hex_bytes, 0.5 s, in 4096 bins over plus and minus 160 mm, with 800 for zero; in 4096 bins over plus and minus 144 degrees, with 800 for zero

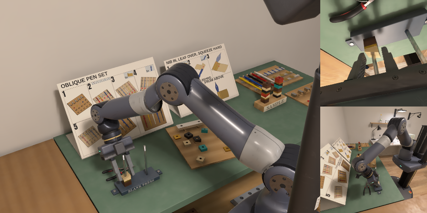R -154 819 906, 29 85 -45, 85 -1 52, 36. Base. Camera 876, -2 52 85, 100 4 0

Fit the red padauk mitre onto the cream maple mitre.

8A38D65F7801800803ABB800800800
